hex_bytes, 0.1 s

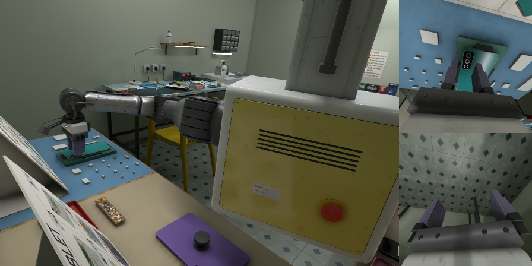R 434 583 843, 0 100 0, 92 0 -40, 94. L -404 406 793, 0 100 0, -72 0 69, 32. Base. Camera 1310, 3 37 93, 100 -9 0

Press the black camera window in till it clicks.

8008008008008008000008008008008008008009DF800800800
